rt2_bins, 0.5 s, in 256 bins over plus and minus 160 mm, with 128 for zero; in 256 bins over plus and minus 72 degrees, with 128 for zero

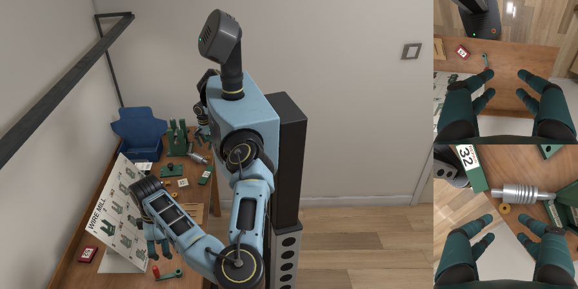R 88 -541 898, 0 1 -100, 68 -73 -1, 40, tips 19 -28 131, 19 28 131, -19 28 131, -19 -28 131. L 329 236 1141, 0 0 -100, 16 99 0, 37, tips 19 27 131, 19 -26 131, -19 -26 131, -19 26 131. Base. Camera 233 823 1897, -12 -80 -59, -98 20 -8

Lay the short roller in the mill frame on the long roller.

0 124 129 109 127 129 125 164 128 128 128 128 128 128 128 128 128 128 128 128 128 128 128 128 128 128 170 128 128 128 128 128 128 128 128 128 128 128 128 128 128 128
